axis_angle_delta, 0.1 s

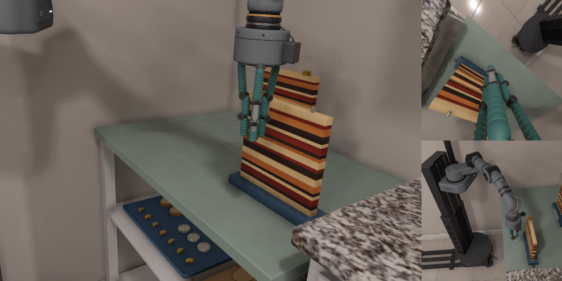R 573 -255 211, 0 0 -100, -98 -21 0, 23. Base. Camera 312 -924 442, 24 91 -34, 97 -23 5

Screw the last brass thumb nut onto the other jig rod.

position: 1.5 0.2 1.4; rotation: -0.04 -0.07 1.00 8.5; gripper: 1.7
base: 0.0 0.0 0.0
